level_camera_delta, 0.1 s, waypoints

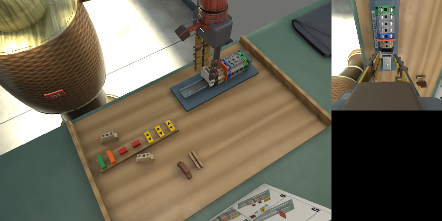R 93 541 449, 3 100 -3, 51 -4 -86, 41. Camera 644, -4 87 50, 100 5 0

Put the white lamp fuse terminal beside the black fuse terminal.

R502505501500500500490
